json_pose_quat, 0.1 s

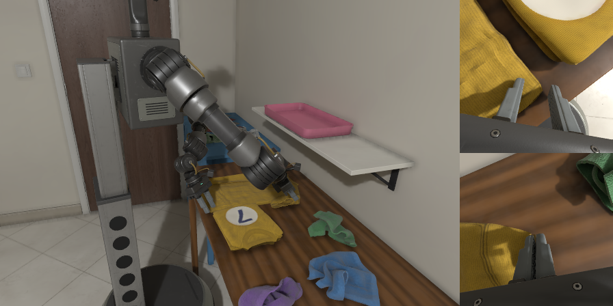R 571 -257 54, 58 -14 -80, -28 -96 -4, 2. L 236 -129 22, 33 -38 -86, -83 -55 -7, 34. Base. Camera -160 -1109 699, 41 83 -38, 90 -44 1
{"right": {"position": [0.571, -0.257, 0.054], "rotation": [0.025, 0.939, -0.142, 0.313], "gripper": 0.002}, "left": {"position": [0.236, -0.129, 0.022], "rotation": [0.092, 0.846, -0.464, 0.244], "gripper": 0.034}, "base": [0.000, 0.000, 0.000]}

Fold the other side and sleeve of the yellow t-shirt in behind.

{"right": {"gripper": 0.003}, "left": {"position": [0.237, -0.130, 0.020]}}
